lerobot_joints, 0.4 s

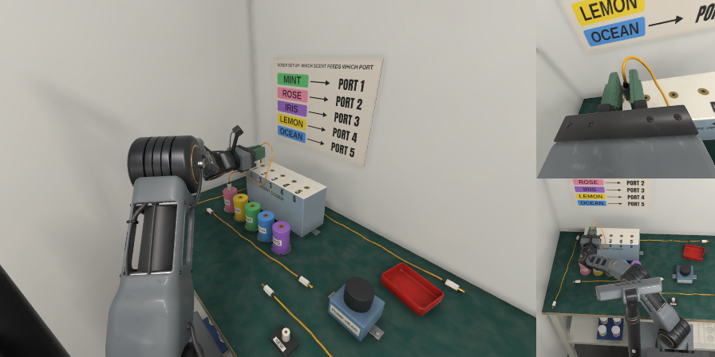R joints -54 38 83 -111 59 -53, 560 428 223, 100 1 -1, 1 -100 0, 15. Torso joints 430. Base. Camera 94 -205 530, 55 69 -47, 78 -63 -2
{"j1.pos": -53.7, "j2.pos": 38.1, "j3.pos": 83.3, "j4.pos": -111.0, "j5.pos": 59.0, "j6.pos": -52.8, "grip.pos": 15, "t1.pos": 430.0, "forward.pos": 0.0, "left.pos": 0.0, "turn_left.pos": 0.0}

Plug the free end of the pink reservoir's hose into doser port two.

{"j1.pos": -50.0, "j2.pos": 38.0, "j3.pos": 86.3, "j4.pos": -115.5, "j5.pos": 57.3, "j6.pos": -48.1, "grip.pos": 0, "t1.pos": 430.0, "forward.pos": 0.0, "left.pos": 0.0, "turn_left.pos": 0.0}
